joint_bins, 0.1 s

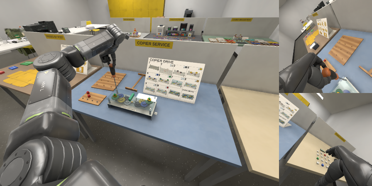R joints -31 63 46 131 58 -53 22, 407 -413 221, 42 2 -91, 91 4 42, 96, tips 15 -12 123, 21 106 124, 4 106 125, -13 107 122, -28 104 102. L joints 114 64 -100 70 58 -104 89, 483 599 292, 0 0 -100, 3 -100 0, 12, tips 14 -25 124, 16 -60 125, 7 -45 62, -11 -43 56, -22 -42 51. Torso joints 289. Base. Head 37 38. Camera 83 50 590, 60 47 -64, 60 -80 -3

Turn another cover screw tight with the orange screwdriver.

128 128 128 128 128 128 128 255 128 128 128 128 128 128 128 128 128 128 128 128 128 128 128 128 141 134 137 135 151 87 0 128 128 128 128 128 128 128 128 128 128 128 128 128 128 128 128 128 128 128 128 128
